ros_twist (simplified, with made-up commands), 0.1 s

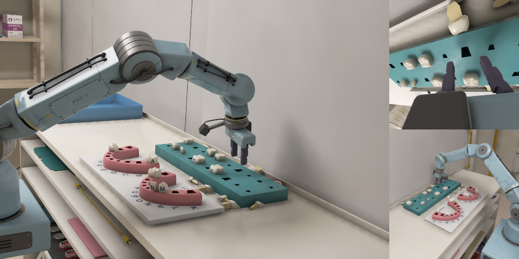R 717 -82 80, 17 15 -97, -7 -98 -16, 45. Base. Camera -87 -1200 471, 50 84 -23, 87 -50 6

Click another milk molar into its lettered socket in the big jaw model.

twist: {linear: {x: 0.138, y: 0.016, z: -0.069}, angular: {x: -0.39, y: -0.34, z: 0.50}}
gripper: {position: 0.045}
cmd_vel: {linear: {x: 0.000, y: 0.000}, angular: {z: 0.00}}
